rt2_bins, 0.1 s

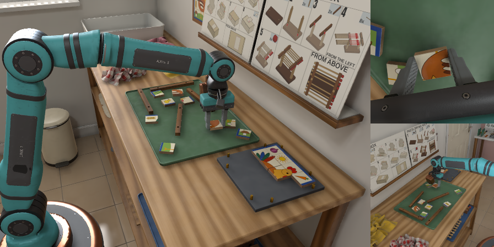R 720 -271 38, 0 0 -100, -92 39 0, 48. Camera 69 -945 646, 51 67 -55, 80 -61 0

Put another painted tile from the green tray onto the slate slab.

0 125 114 136 128 128 110 147
